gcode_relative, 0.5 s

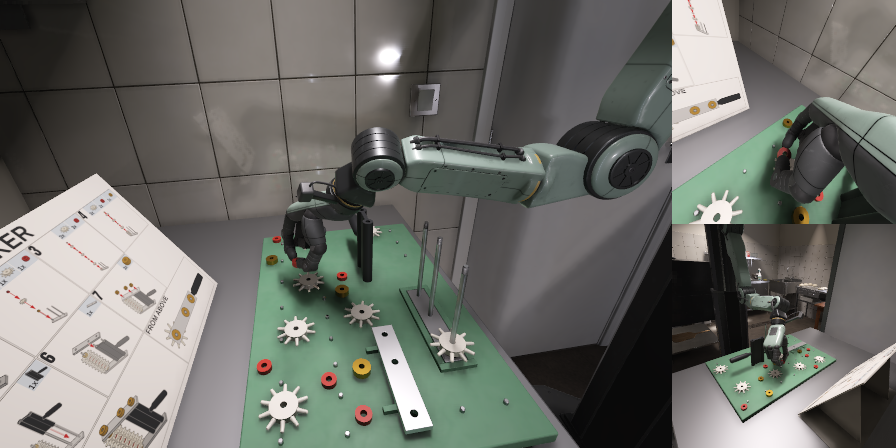R 717 -14 84, 26 15 -95, 52 -85 1, 6, tips 22 38 129, 24 72 131, 8 54 78, -14 51 69. Base. Camera 631 481 422, 2 -89 -46, -100 0 -4

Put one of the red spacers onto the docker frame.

G91 G1 X-92.3 Y52.4 Z52.5 A-0.2 B0.3 C1.7 S0.0
